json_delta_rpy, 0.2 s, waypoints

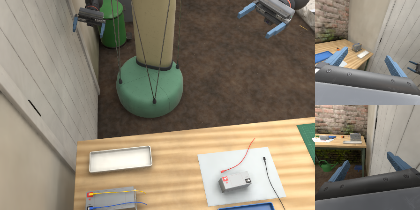R 395 -161 943, 97 25 -7, 26 -92 29, 110. L 463 514 1190, 79 -61 -7, -61 -79 0, 110. Base. Camera 1194 383 1749, -52 -14 -84, -26 97 0

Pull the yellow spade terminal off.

{"right": {"position": {"x": 0.9, "y": 0.8, "z": 0.0}, "rotation": {"roll": -0.2, "pitch": 0.2, "yaw": 0.0}}, "left": {"position": {"x": 2.3, "y": 0.9, "z": -1.2}, "rotation": {"roll": -0.2, "pitch": 0.2, "yaw": 0.0}}, "base": {"forward": 23.5, "left": 27.4, "turn_left": 0.1}}
